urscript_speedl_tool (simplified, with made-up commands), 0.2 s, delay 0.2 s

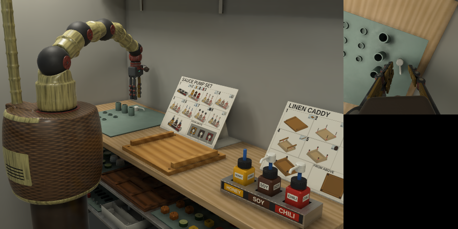R -216 559 2368, 0 100 -1, 50 1 86, 46. Base. Camera 664, 0 28 96, 100 0 0

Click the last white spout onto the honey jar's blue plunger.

speedl(in_tool([0.002, -0.002, 0.040, 0.00, 0.00, 0.00]), a=5)
rq_move(166)
set_base([-0.001, -0.001, 0.00])
